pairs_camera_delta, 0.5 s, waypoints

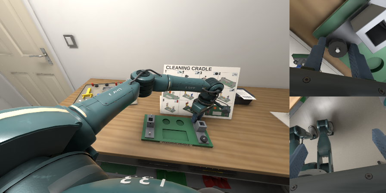R 431 119 74, 0 80 60, 83 33 -44, 110. L 286 124 535, 0 80 60, -88 29 -39, 39. Base. Head 34 37. Camera 461, 0 -80 -60

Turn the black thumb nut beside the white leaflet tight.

R: position x=+0 y=+0 z=+0 | L: position x=+0 y=+0 z=+0 rotation rx=+0.0 ry=-34.9 rz=-26.5 grip=-12 | head pan=-0.2 tilt=+0.0
